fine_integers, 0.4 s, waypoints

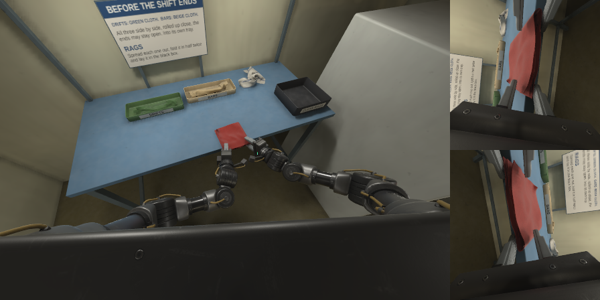R 590 -150 10, 80 50 -33, 28 18 94, 34. L 552 -32 9, 94 -4 -35, -35 0 -94, 34. Base. Head -3 57. Camera 120 -4 672, 54 -3 -84, -5 -100 0
59049,-14950,954,10626,19165,13555,3405,55164,-3194,912,-14501,14954,-10546,3363,0,0,0,-507,10013

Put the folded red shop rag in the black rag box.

59065,-14908,1043,10625,19163,13553,2282,55176,-3199,956,-14496,14956,-10547,2310,1,0,0,-516,10013
